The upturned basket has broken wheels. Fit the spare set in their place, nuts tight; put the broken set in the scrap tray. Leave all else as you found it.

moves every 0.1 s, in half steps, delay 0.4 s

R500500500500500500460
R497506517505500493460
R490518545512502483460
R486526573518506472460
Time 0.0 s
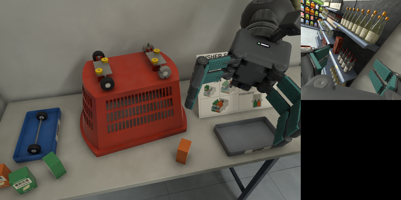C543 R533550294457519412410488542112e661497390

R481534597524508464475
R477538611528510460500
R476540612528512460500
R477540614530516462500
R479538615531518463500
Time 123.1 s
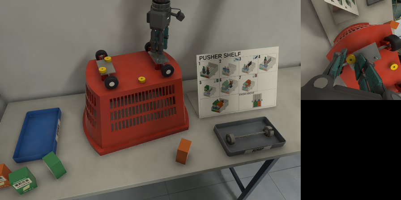C543 R513603438500600500464500407034e622501413

R500500500500394500500
R500500500500394500500e516542532
R500498497500394500500
R500500497500394500500e510540526
R500500497501394499500
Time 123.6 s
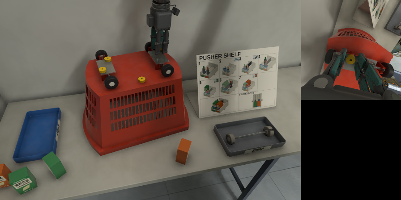C543 R513604438500600500542500409034e626510421

R500500500500394500500e509536522
R499498499500394500500
R499500499500394500500e506532519
R500500497500396500500
R501500499500414500500
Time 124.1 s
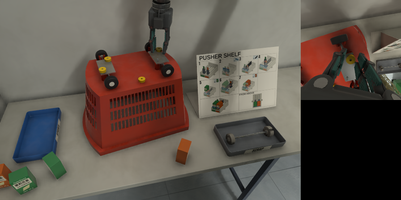C543 R514604438500600500599500488034e630520429

R500498497500454500500
hold
R499500499
hold
R500500500500500500483
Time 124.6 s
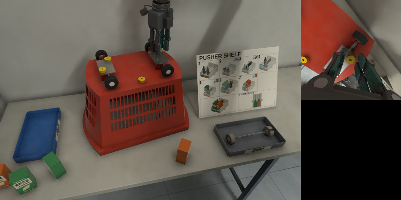C543 R514604438500600500567500574034e632528433

hold
hold
hold
R500498497500516500500e500502500
R500498497500556500493
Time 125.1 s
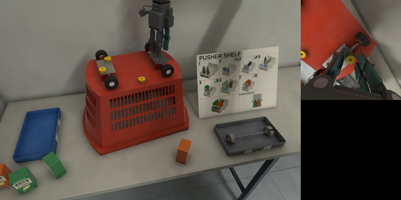C543 R514604438500600500563500578034e632528433

R500498497500590500500
R500498497500602500504e495474486
R500498497500604500500
R500498497500606500500
R499498499500608500500e491468481
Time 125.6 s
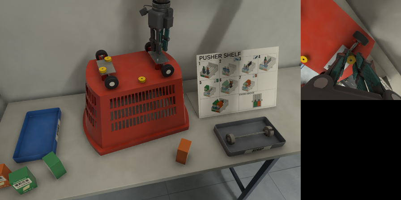C543 R514604438500600500577500564022e632527433

R499498499500608500500
R499498499500606500500
R499498499500606500500e487464474
R499498499500606500500
R499498499500606500500
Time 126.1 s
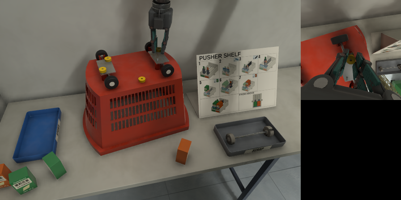C543 R514604438500600500595500470022e630519428

R499498499500608500500e479458465
R499498499500610500500
R499498499500612500500e472454458
R499498499500612500500
R499498499500614500500
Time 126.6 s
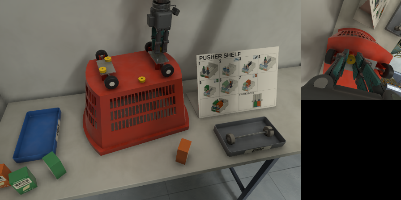C543 R514604438500600500524500403022e626508420

R499498499500616500500e460456442
R499498499500616500500
R499498499500610500500e453460437
R499498499501582499500
R499498499501554499500
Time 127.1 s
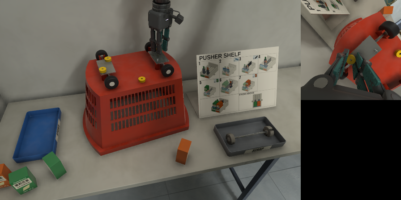C543 R514604438500600500426499433022e618495407

R499498499500542500500e481488477
R499498499500538500500
R499498499500538500500
R499498499500538500500
R499500499500538500500e481492479
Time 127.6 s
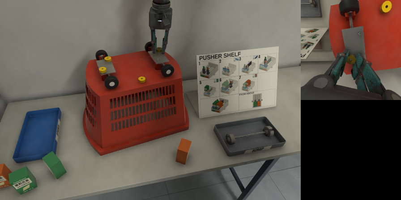C543 R514604438500600500401500513022e607486393

R499500499500538500500
R499500499500538500500
R499500499500538500500
R499500499500538500500e482494478
R499500499500536500512
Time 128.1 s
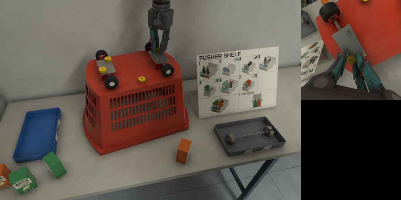C543 R514604438500600500413500549022e602484387

R499500499500522500500
hold
hold
R501498499500492500500
R500500497500450500500
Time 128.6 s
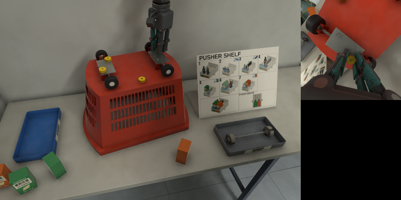C543 R514604438500600500436500577027e597482381

R499500499500406500500e551520561
R503500503500386500500
R503500503500382500500e561534575
R499498499501384499500
R497498497501384499500e550542568
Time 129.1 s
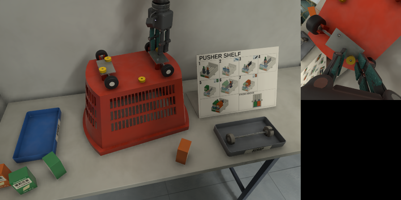C543 R513604438500600500426500567034e598482382

R500498497500384500500
R503502500499384499500
R501500501499384499500e537550558
R499498499500384500500
R500500497500386500500e531550548
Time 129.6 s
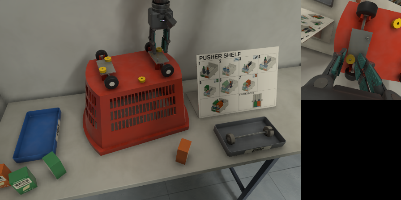C543 R513604438500600501407500464034e614492402

R500500497500388500500
R499500499500392500500e523546539
R499500499500394500500
R501500499500394500500
R500500497500394500500e515540527
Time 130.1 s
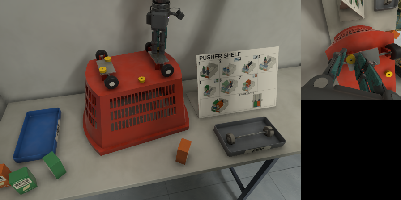C543 R514604438500600500492500400034e624505417

R499500499500394500500
R500500500500394500500e509538524
R499500499500394500500
R500500497500394500500e508534520
R500498497500394500500
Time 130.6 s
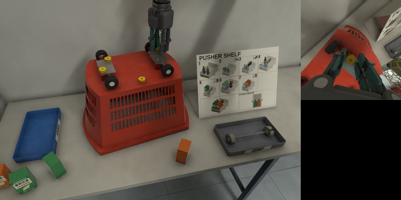C543 R514604438500600500581500441034e629516426

R501500499500396500500
R499500499500402500500e505528514
R499500499500434500500
R499500499500474500500
hold
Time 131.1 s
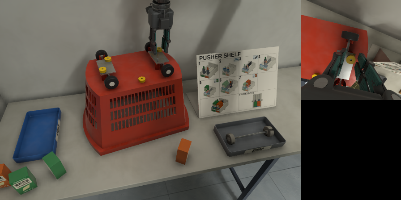C543 R514604438500600500592500538034e631526432

hold
R501498499500500500483
R500498500
hold
hold
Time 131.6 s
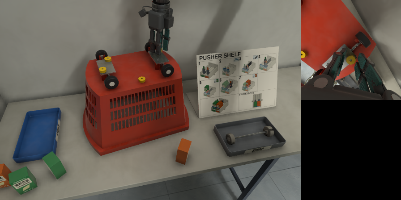C543 R513604438500600499563500578034e632529434

R499498499501504501500
R499498499501536501492
R499498499500576500500e496480490
R499498499500598500500
R499498499500604500500e494472484
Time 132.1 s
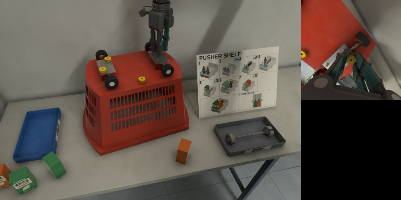C543 R514604438500600499563500578023e632529434

R499498499500606500500
R499498499500606500500e492470483
R499498499500606500500
R500498500500606500500
R500498500500606500504e488464475
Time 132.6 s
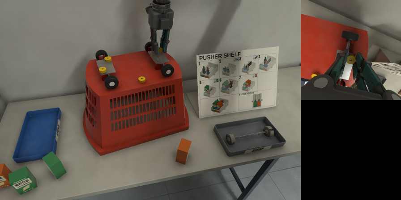C543 R514604438500600500598500520022e631524431

R500498500500606500500
R499498499500606500500e484462471
R499498499500608500500
R499498499500610500500
R499500499500610500500e475456461
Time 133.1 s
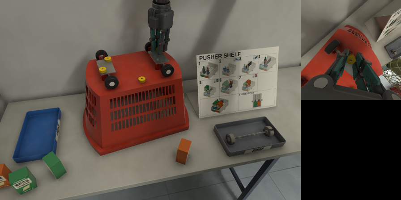C543 R513604438500600500568500427022e628515425

R499500499500610500500
R501500499500614500500e468454451
R500500497500616500500
R500500497499616499500e457454442
R500500497499616499500
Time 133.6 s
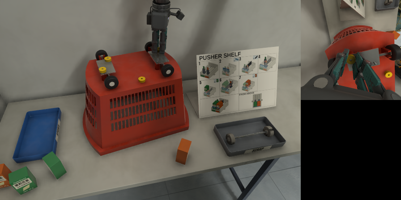C543 R513604438500600500472500404022e623503415

R499500499500598500500e458466446
R499500499501566499500
R499500499501546499500
R499500499500540500500
R499500499500538500500e484490480
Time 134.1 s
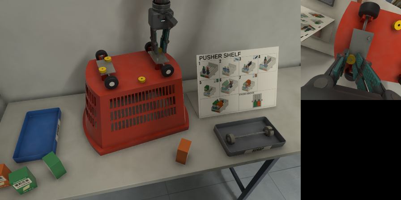C543 R514604438500600499402499482022e612490400

R499500499500538500500
R499500499500538500500
R499500499500538500500
R499500499500538500500e481492479
R499500499500538500500
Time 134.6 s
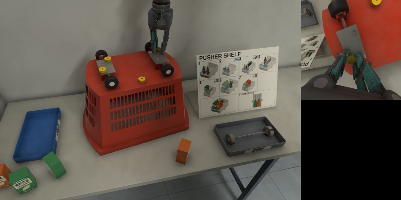C543 R514604438500600500405500532022e606486392

R499500499500538500500
R497500497500538500500
R497500497500528500512
R499500499500514500500
hold
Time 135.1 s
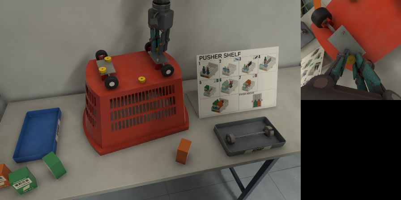C543 R514604438500600500423500564022e601483385

hold
R501498499500474500500e516506520
R500498497501428499500e542516548
R501500501501398499500
R501500501500390500500
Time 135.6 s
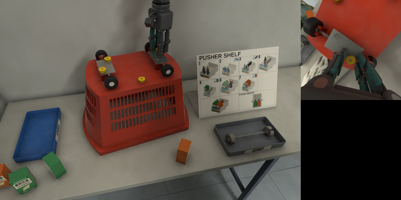C543 R513604438500600500439500579035e597482381

R499500499499390499500e554534570
R500498497500388500500
R500500500500406500500
R500500500500436500500e525526536
R499500499500458500500
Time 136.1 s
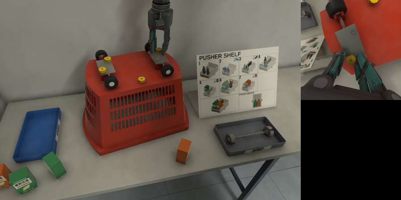C543 R514604438500600500403500523034e607486393

R500498497500464500500
R500498497500464500500
R500500500500464500500
R500500500500446500500e519526529
R500500500500416500500
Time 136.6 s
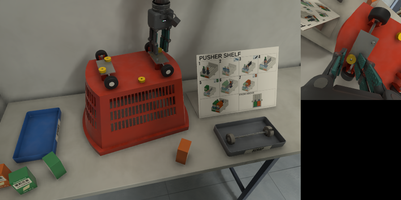C543 R513604438500600500414500449035e616494406

R501500499500396500500e528546548
R500500500501390499500
R499500499501390499500e522548542
R499500496500392500500
R501500499500394500500
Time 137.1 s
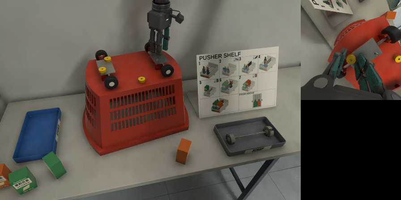C543 R513604438500600500452500413034e621500413

R501500499500394500500e514542530
R499498499500394500500
R499500499500394500500e510538526
R500500497500394500500
R501500499500394500500e508536520
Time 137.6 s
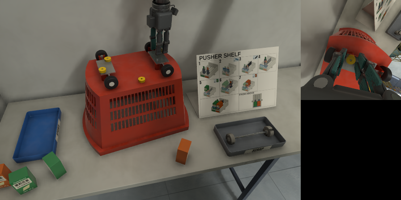C543 R514604438500600500551500414034e627512423

R500498500501404499500
R499500499500444500500
R499498496500482500500
hold
hold
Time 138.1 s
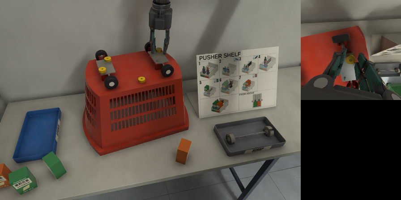C543 R514604438500600500600500499034e631523430

R500500500500500500474
hold
hold
hold
R499498499500510500500
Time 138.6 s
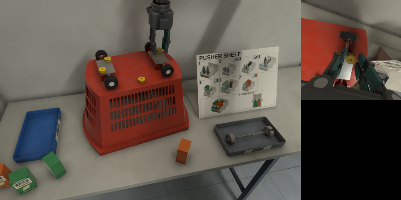C543 R514604438500600500597500524034e631525431

R499498499500548500500e499490496
R499500499500582500500
R499500499500596500500
R499500499500598500500e494470481
R499500499500598500500
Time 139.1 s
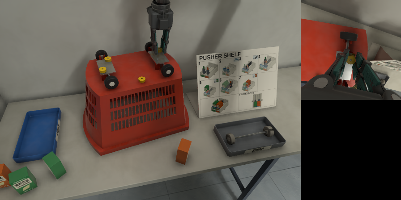C543 R514604438500600500598500521022e631524431

R499500499500600500500e491468478
R499500499500600500500
R499500499500598500500
R499500499500598500500e486462470
R499500499500598500500
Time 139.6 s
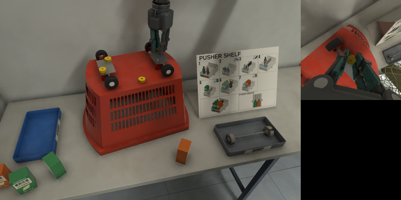C543 R514604438500600500579500439022e629517426

R499500499500598500500e480462467
R499500499500594500500
R499500499500570500500
R499498499500546500500e489482483
R499498499500536500500
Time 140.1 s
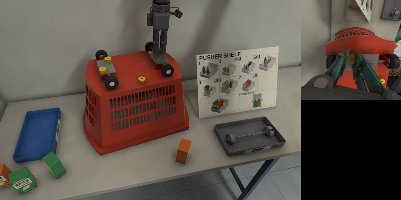C543 R514604438500600499496499400022e624506418

R499498499500534500500
R499498499500526500500
R499498499500516500500
R499498499500514500500
R500500500500498500500
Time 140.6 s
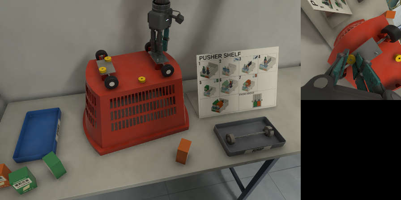C543 R514604438500600500439500421022e620499412

hold
hold
hold
hold
hold
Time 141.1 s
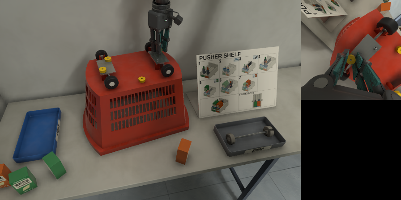C543 R514604438500600500429500430022e619497410

R499500499500502500500
R499500499500512500500
R499500499500524500500
R500500500500532500500
R500500500500532500500
R500500500500524500500e495492491
R500500500500492500500
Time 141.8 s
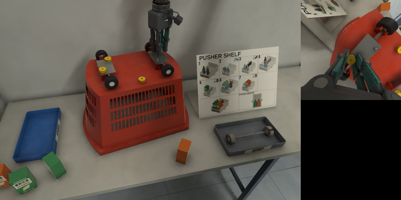C543 R514604438500600499426500433022e618497409

hold
hold
hold
hold
R500500500500512500500
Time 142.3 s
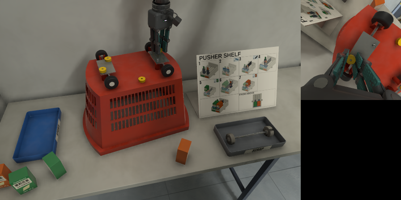C543 R514604438500600499419500442022e617495407

R500500500500524500500
R500500500500528500500
R500500500500526500518
R500500500501518499500
hold
hold
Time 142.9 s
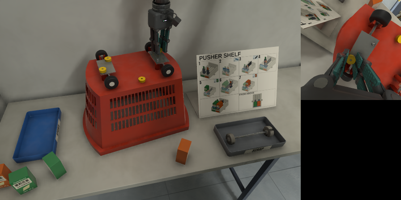C543 R514604438500600499414499450022e616495406

R500496497500496500500
R500482497500476500500
R499466496501450501500
R494464484501426501500e533518527
R486472467500410500500e526526531
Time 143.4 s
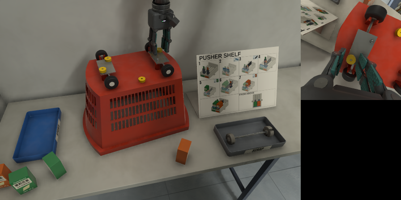C543 R514604438501600499409500458040e615493404

R479488454501402499500e513528529
R475496444501400499500e503528527
R474498440500402500500e496528525
R475500441500402500500e492528524
R475500441500400500500e488528522
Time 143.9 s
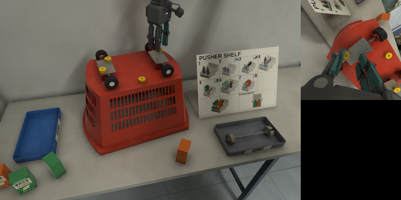C543 R512597433500600500451500413040e621496409

R473502441499400499500e486530521
R474500442499402499500e482528519
R475500441500402500500e480526516
R475500438500400500500e478526515
R475504441500400500500e477528513
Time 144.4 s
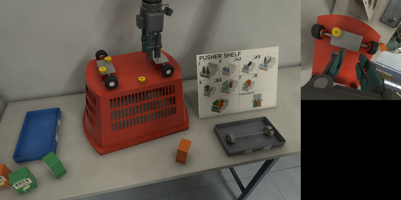C543 R505597417500600501544501410040e620504415

R479516457500408500500e480532516
R487530471497418500500
R495532486497436500500
R499526496500458500500
R501514499500480500500
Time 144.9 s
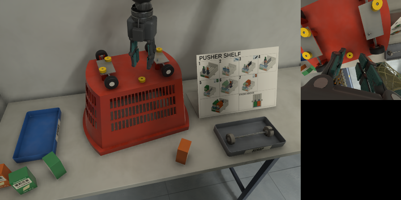C543 R498598402500600501599500483040e613511419

R501504499
hold
hold
hold
R501520501
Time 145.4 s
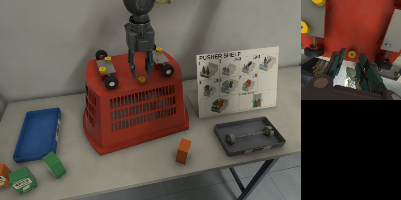C543 R497604399500600500597500526040e610517423

R506540503
R504544504e498520513
R501532501
R501516499
R500504497501500501500
hold
